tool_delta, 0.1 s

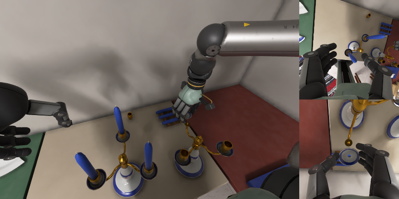R 155 407 372, -3 100 -2, -86 -3 -50, 49, tips 0 -34 145, 23 26 146, 0 32 147, -23 30 147. L -214 220 155, 1 94 34, 89 -17 42, 64, tips 0 42 145, 23 -40 147, 0 -40 147, -23 -40 147. Base. Camera 622, 0 66 75, 100 0 0

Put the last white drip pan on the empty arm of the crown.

R501499503500500501485t500509498i500500500m500493499r500495499 L500500500500500500501t500500500i500500500m500500500r500501500
